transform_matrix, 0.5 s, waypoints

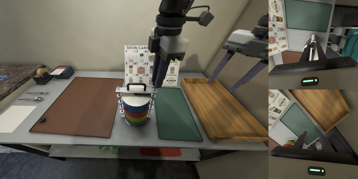R 411 -340 273, 0 0 -100, -80 -60 0, 60. L 421 -88 276, 0 0 -100, -98 -19 0, 27. Base. Head 0 45. Camera 151 0 502, 71 0 -71, 0 -100 0
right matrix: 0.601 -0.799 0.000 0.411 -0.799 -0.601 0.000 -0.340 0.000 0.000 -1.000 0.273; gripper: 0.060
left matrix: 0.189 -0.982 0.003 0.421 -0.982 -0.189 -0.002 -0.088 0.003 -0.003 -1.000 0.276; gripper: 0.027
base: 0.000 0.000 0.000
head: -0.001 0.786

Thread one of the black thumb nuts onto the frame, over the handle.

left matrix: 0.189 -0.982 0.003 0.421 -0.982 -0.189 -0.002 -0.088 0.003 -0.003 -1.000 0.261; gripper: 0.021
